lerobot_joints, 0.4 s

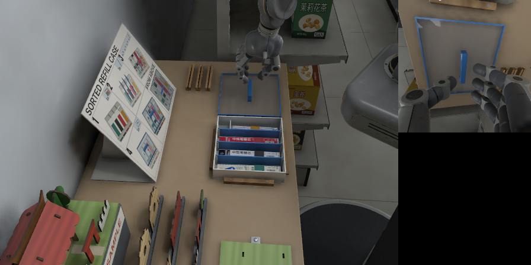R joints 26 36 26 130 104 -17 -140, 518 -17 104, 23 -1 -97, 79 59 18, 29, tips 0 -27 176, 30 24 178, 0 25 178, -30 25 178. Torso joints 851. Base. Camera -67 861 894, 49 -50 -71, -75 -66 -4
{"j1.pos": 25.9, "j2.pos": 36.4, "j3.pos": 25.9, "j4.pos": 130.3, "j5.pos": 103.5, "j6.pos": -16.7, "j7.pos": -139.8, "grip.pos": 19, "thumb_x.pos": 0.0, "thumb_y.pos": -27.0, "thumb_z.pos": 176.0, "index_x.pos": 30.3, "index_y.pos": 24.0, "index_z.pos": 177.8, "middle_x.pos": 0.0, "middle_y.pos": 24.9, "middle_z.pos": 178.1, "ring_x.pos": -30.3, "ring_y.pos": 24.5, "ring_z.pos": 178.2, "t1.pos": 851.0, "forward.pos": 0.0, "left.pos": 0.0, "turn_left.pos": 0.0}

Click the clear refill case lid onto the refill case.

{"j1.pos": 32.4, "j2.pos": 45.6, "j3.pos": 34.1, "j4.pos": 121.8, "j5.pos": 124.3, "j6.pos": -30.2, "j7.pos": -156.5, "grip.pos": 19, "thumb_x.pos": 0.0, "thumb_y.pos": -27.1, "thumb_z.pos": 175.9, "index_x.pos": 30.3, "index_y.pos": 23.3, "index_z.pos": 177.5, "middle_x.pos": 0.0, "middle_y.pos": 24.2, "middle_z.pos": 177.9, "ring_x.pos": -30.3, "ring_y.pos": 24.9, "ring_z.pos": 178.1, "t1.pos": 851.7, "forward.pos": -0.1, "left.pos": 0.0, "turn_left.pos": 0.0}
